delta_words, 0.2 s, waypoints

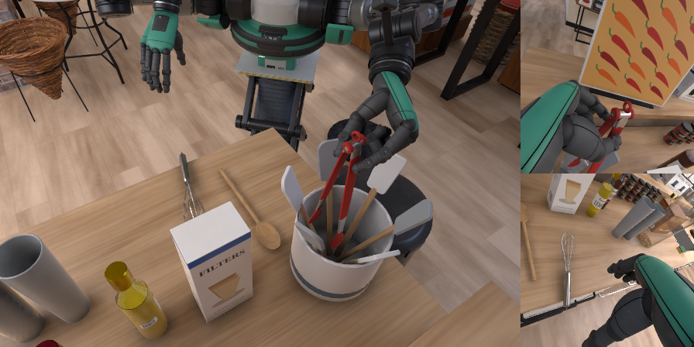R -210 487 740, 0 100 0, -24 0 -97, 96, tips 15 -12 123, 21 106 124, 4 106 125, -13 107 122, -28 104 102. L 130 352 331, -69 52 -50, -59 0 81, 10, tips 16 -28 124, 15 -62 126, 7 -45 63, -11 -43 56, -22 -41 51. Camera 749, 0 76 65, 100 0 0

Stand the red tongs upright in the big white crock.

R right 0 L left 2 down 30 near 1 tipnear 1 tipright 1 close 10t500491498i502510497m500500501r500500501l501500501
